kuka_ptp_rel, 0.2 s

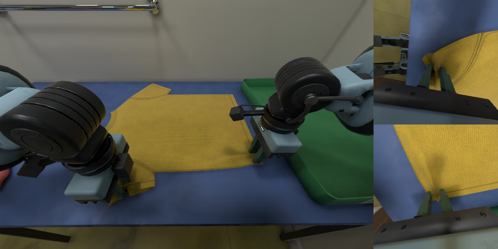R joints 146 47 -101 122 -79 86 -17, 455 -189 14, 1 0 -100, 100 0 1, 20. L joints 137 43 -87 136 101 -92 4, 372 148 14, 0 0 -100, 100 1 0, 22. Torso joints 212. Base. Head 0 45. Camera 254 0 332, 71 0 -71, 0 -100 0

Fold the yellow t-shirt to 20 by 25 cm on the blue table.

R: PTP_REL {A1 -0.16, A2 -0.18, A3 0.01, A4 -0.55, A5 0.08, A6 0.06, A7 -0.40}
R: GRIP(18.4)
L: PTP_REL {A1 -0.08, A2 0.02, A3 0.01, A4 -0.42, A5 -0.07, A6 -0.03, A7 -0.43}
L: GRIP(19.1)
